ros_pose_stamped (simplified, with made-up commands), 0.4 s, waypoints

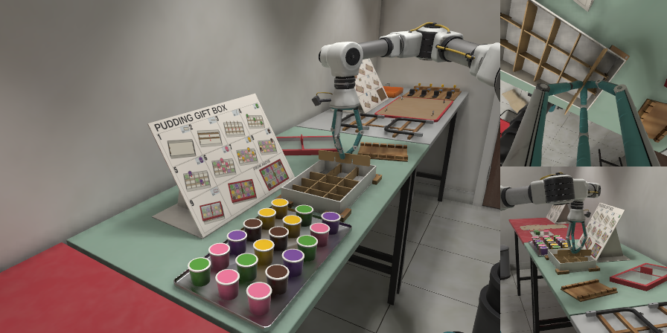R 488 -172 87, -5 3 -100, -6 -100 -3, 0, tips 0 -7 199, 4 3 199, -5 3 199. Base. Camera 157 882 482, 50 -78 -37, -85 -52 -4
pose: {position: {x: 0.4878, y: -0.1723, z: 0.0868}, orientation: {x: -0.999, y: 0.032, z: 0.025, w: 0.014}}
gripper: {position: 0.0000}
thumb: {thumb_x: 0.0000, thumb_y: -0.0072, thumb_z: 0.1992}
index: {index_x: 0.0040, index_y: 0.0030, index_z: 0.1988}
middle: {middle_x: -0.0046, middle_y: 0.0031, middle_z: 0.1990}
base: {forward: 0.0000, left: 0.0000, turn_left: 0.000}

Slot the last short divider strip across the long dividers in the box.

pose: {position: {x: 0.4879, y: -0.1730, z: 0.0769}, orientation: {x: -0.999, y: 0.034, z: 0.025, w: 0.013}}
gripper: {position: 0.0095}
thumb: {thumb_x: 0.0000, thumb_y: 0.0067, thumb_z: 0.1933}
index: {index_x: -0.0106, index_y: -0.0080, index_z: 0.1914}
middle: {middle_x: 0.0099, middle_y: -0.0083, middle_z: 0.1919}
